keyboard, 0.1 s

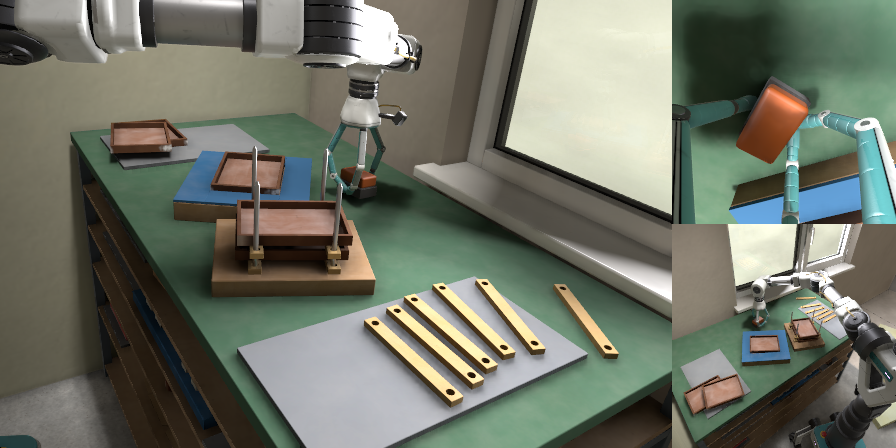R 75 469 1133, 0 100 0, -76 0 -66, 37, tips 0 -40 198, 5 17 194, -6 16 194. Base. Camera 1290, 4 44 90, 100 -8 0

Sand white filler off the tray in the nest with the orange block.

> r17 q2 x15
